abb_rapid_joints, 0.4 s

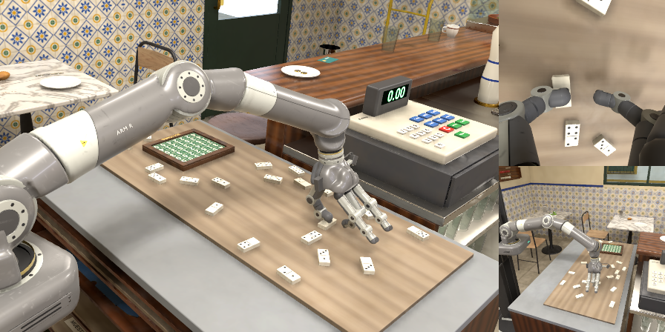R joints 5 70 -30 47 3 69 57, 803 -264 32, 9 -19 -98, -19 -97 17, 31, tips 0 -28 158, 30 124 157, 0 26 160, -30 124 157. Torso joints 827. Base. Camera -306 -677 738, 76 47 -44, 55 -83 7
MoveAbsJ [4.7,70.2,-30.2,46.7,2.8,69.5,57.3], vmax, fine, tool0;
g_MoveTo 30.7;
Set_thumb [0.0,-27.8,157.6];
Set_index [30.3,124.4,156.9];
Set_middle [0.0,26.2,160.1];
Set_ring [-30.3,124.4,157.4];
Set_torso [826.9];
Set_base [0.0,0.0,0.0];

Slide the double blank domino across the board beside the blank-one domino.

MoveAbsJ [-3.7,66.9,-31.0,54.4,1.8,70.1,62.5], vmax, fine, tool0;
g_MoveTo 34.4;
Set_thumb [0.0,-31.1,159.5];
Set_middle [0.0,26.2,159.4];
Set_ring [-30.3,124.6,157.3];
Set_base [-0.1,0.0,0.0];
